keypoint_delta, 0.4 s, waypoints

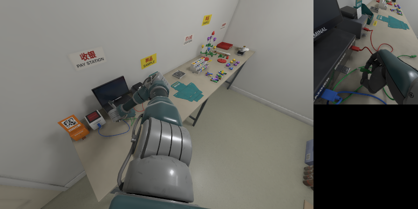R -229 690 520, -28 91 30, 75 1 66, 1, tips 18 34 106, 19 56 108, 6 45 64, -10 43 56, -22 42 51. Base. Head -83 48. Camera 1544, 0 74 67, 100 0 0

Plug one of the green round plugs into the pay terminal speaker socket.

R479504520502500503495500497t501505498i501496498m500500500r500500500l501499501 B500500500
